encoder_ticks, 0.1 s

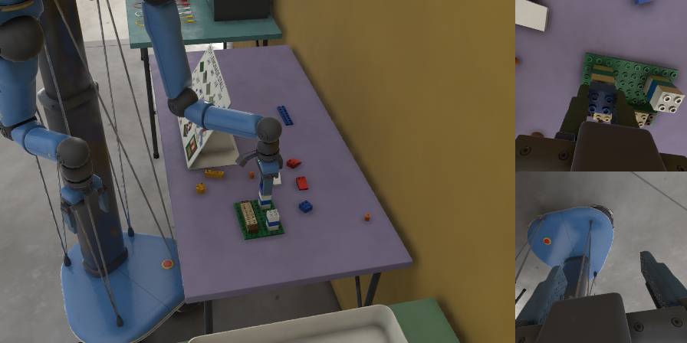R joints 6 -32 143 0 -111 -6, 229 -231 929, 0 0 -100, 0 -100 0, 94. L joints 5 5 97 0 -102 47, 468 251 849, 0 1 -100, 79 -61 0, 31. Torso joints 737. Base. Camera 1178 -771 1969, -45 62 -65, 79 62 4
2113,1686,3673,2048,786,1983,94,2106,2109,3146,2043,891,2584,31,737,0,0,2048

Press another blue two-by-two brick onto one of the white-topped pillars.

2114,1685,3673,2048,786,1982,94,2106,2108,3141,2043,897,2583,0,737,0,0,2048
